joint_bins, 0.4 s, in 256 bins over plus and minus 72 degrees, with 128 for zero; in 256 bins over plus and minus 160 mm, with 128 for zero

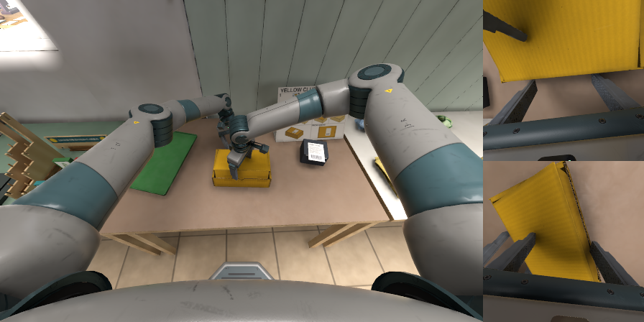R joints 89 13 -114 103 73 -68 36, 566 -2 929, 16 -2 -99, -85 50 -15, 110. L joints 76 5 -103 39 117 -72 24, 705 3 878, -24 -33 -91, 1 94 -34, 110. Torso joints 829. Base. Head 0 53. Camera 131 0 1546, 60 0 -80, 0 -100 0

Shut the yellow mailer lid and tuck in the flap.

125 127 132 115 148 125 109 218 128 129 128 129 128 128 129 219 127 128 128 128 128 128
